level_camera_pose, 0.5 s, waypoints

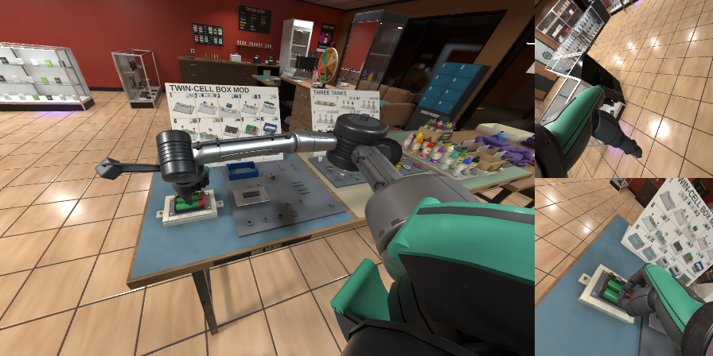R -172 337 341, -2 100 4, -29 -4 96, 0, tips 15 41 123, 17 53 124, 6 44 68, -10 41 60, -22 41 54. L -542 97 -5, 0 100 0, 95 0 -31, 96, tips 15 12 123, 21 -106 124, 4 -106 125, -13 -107 122, -28 -104 102. Base. Head -40 30. Camera 394, 5 59 81, 100 -9 0
R457584335498600504471496596000t500500500i500500500m500500500r500500500l500500500 L365524249500600500595500469096t500500500i500500500m500500500r500500500l500500500 B500500500 E500500

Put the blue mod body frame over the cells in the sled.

R471580359499600503469496595055t500458502i498541502m500500506r500500504l501498504
